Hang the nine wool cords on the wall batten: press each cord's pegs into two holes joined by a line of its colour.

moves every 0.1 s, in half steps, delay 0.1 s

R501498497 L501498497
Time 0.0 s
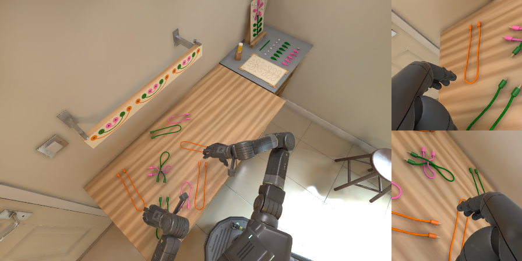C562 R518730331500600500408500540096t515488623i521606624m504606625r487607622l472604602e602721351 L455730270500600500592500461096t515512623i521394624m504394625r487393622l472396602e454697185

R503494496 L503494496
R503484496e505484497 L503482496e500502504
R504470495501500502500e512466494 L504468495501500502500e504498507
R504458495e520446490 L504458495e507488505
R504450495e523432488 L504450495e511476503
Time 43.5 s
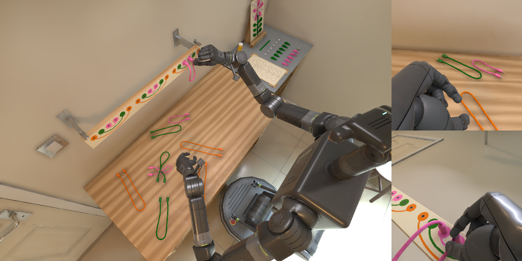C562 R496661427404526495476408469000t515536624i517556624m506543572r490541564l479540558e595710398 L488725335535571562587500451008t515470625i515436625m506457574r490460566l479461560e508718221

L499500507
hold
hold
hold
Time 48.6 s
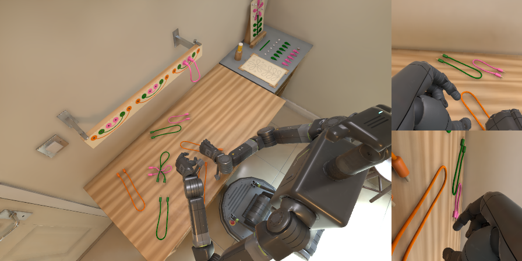C562 R510757363515565574403495524016t515525624i515569625m506543574r490540566l479539560e591735365 L487724333535571561587500451017t515475625i515431625m506457574r490460566l479461560e507717219

B502543523
B503548526
B503547525
B502541522
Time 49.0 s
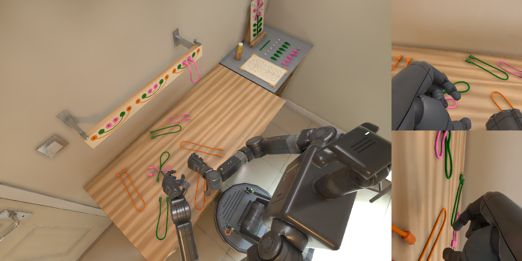C562 R491757341510565575402495517016t515525624i515569625m506543574r490540566l479539560e575735351 L471725309530570564590500457017t515475625i515431625m506457574r490460566l479461560e501717199

B502531517
B501518510
B501508505
B502510506
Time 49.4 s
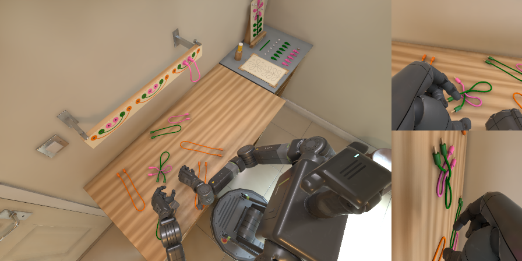C562 R482757327507565576401495513016t515525624i515569625m506543574r490540566l479539560e563735339 L462725294528570565592500461017t515475625i515431625m506457574r490460566l479461560e496718184

B505522512
B507535520
B509544525
B509548526
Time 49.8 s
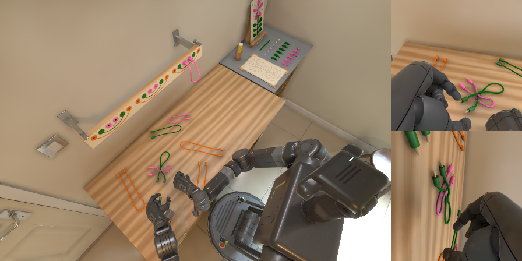C562 R473757315503566575401495508016t515525624i515569625m506543574r490540566l479539560e554735332 L455724282524571566594500466017t515475625i515431625m506457574r490460566l479461560e493717174

B509546525
B507538521
B505526515
B503513508
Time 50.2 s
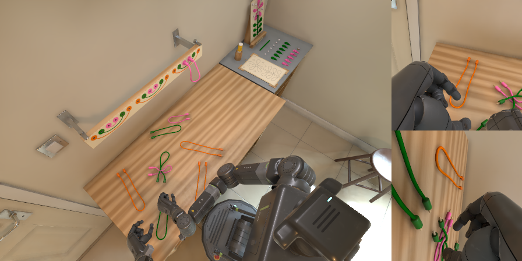C562 R456757292498565576400495502016t515525624i515569625m506543574r490540566l479539560e536735315 L440725257520570568596500472017t515475625i515431625m506457574r490460566l479461560e487717153

hold
hold
L501498502
hold
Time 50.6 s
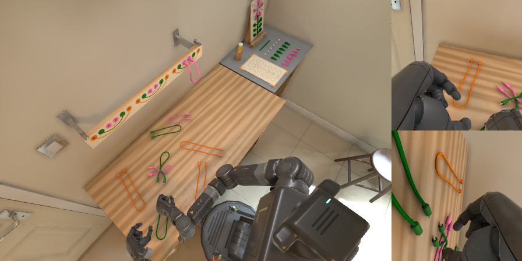C562 R455757291497565576400495501016t515525624i515569625m506543574r490540566l479539560e533735312 L440724257519571568596500473017t515475625i515431625m506457574r490460566l479461560e486718150

hold
hold
hold
hold
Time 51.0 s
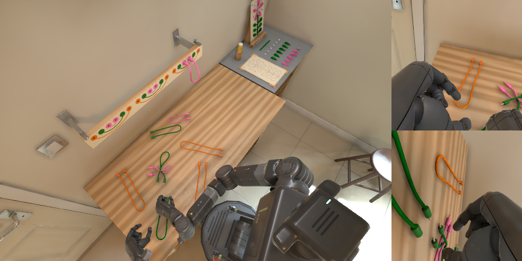C562 R455757290497565576400495501016t515525624i515569625m506543574r490540566l479539560e533735312 L439725256519571568596500473017t515475625i515431625m506457574r490460566l479461560e487717149

hold
hold
R499520498e496496502
R496544497e491492505
